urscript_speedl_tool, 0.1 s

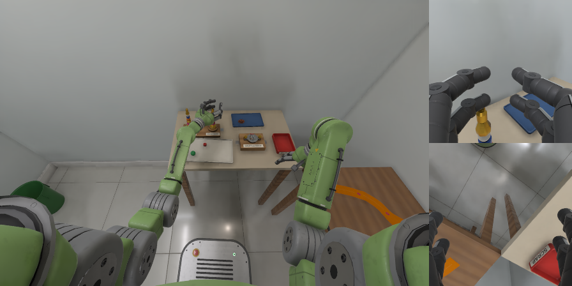R 328 595 295, -1 100 0, -60 0 80, 126, tips 18 -74 147, 18 74 147, -18 74 147, -18 -74 147. L 11 548 652, 53 5 84, 84 5 -54, 24, tips 18 20 147, 18 -19 147, -18 -20 147, -18 20 147. Base. Camera 1531, 0 80 60, 100 0 0

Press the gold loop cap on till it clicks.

speedl(in_tool([0.000, 0.000, 0.000, 0.00, 0.00, 0.00]), a=5) # right
rq_move(0) # right
set_thumb([0.000, 0.000, 0.000]) # right
set_index([0.000, 0.000, 0.000]) # right
set_middle([0.000, 0.000, 0.000]) # right
set_ring([0.000, 0.000, 0.000]) # right
speedl(in_tool([0.059, 0.004, -0.008, 0.00, 0.00, 0.00]), a=5) # left
rq_move(207) # left
set_thumb([0.000, 0.000, 0.000]) # left
set_index([0.000, 0.000, 0.000]) # left
set_middle([0.000, 0.000, 0.000]) # left
set_ring([0.000, 0.000, 0.000]) # left
set_base([0.000, 0.000, 0.00])
